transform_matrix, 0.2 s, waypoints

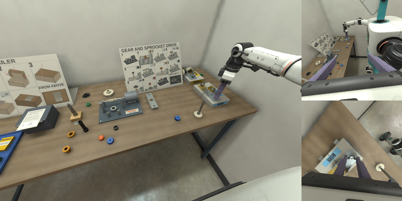R 514 -558 927, 0 0 -100, -60 80 0, 36. L 223 280 1244, 22 -86 -45, -97 -24 -2, 128. Base. Head -17 43. Camera 149 -24 1361, 69 -22 -69, -30 -95 0
right matrix: -0.803 -0.596 -0.001 0.514 -0.596 0.803 0.002 -0.558 0.000 0.002 -1.000 0.927; gripper: 0.036
left matrix: 0.094 -0.971 0.218 0.223 -0.445 -0.237 -0.864 0.280 0.891 -0.016 -0.455 1.244; gripper: 0.128
base: 0.000 0.000 0.000
head: -0.302 0.757

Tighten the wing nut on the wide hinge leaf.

right matrix: -0.866 -0.501 -0.001 0.514 -0.501 0.866 0.002 -0.558 0.000 0.002 -1.000 0.927; gripper: 0.046
